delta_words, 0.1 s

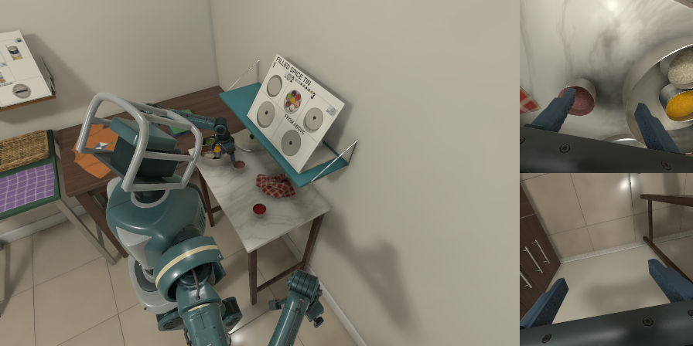R 142 880 264, 14 99 9, -51 0 86, 110. L -153 1001 1022, 9 99 5, -59 2 81, 82. Base. Camera 1084, 1 74 67, 100 -1 0

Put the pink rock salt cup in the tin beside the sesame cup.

R right 0 L right 37 down 5 near 16 tipaway 1 cw 11 tipright 1 B500500500
